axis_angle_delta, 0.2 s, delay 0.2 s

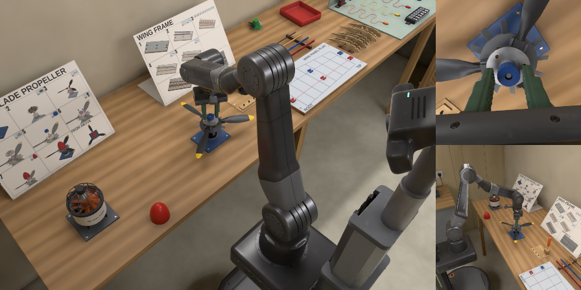R 518 -125 122, 0 0 -100, 53 85 0, 32. Base. Camera -211 548 1068, 48 -47 -75, -70 -72 0

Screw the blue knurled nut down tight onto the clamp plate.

position: 0.0 0.1 0.0; rotation: 0.00 0.00 1.00 52.7
